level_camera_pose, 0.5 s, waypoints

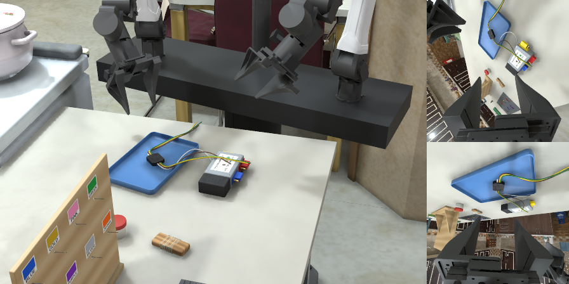R -187 761 1397, 40 68 -62, 85 -3 52, 65. L 67 691 1356, -67 69 -27, 70 71 7, 65. Camera 889, -1 53 85, 100 2 0
R453690599540568438585497552065 L517673589433569473570571507065

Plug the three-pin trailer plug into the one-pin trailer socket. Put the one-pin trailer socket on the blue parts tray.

done
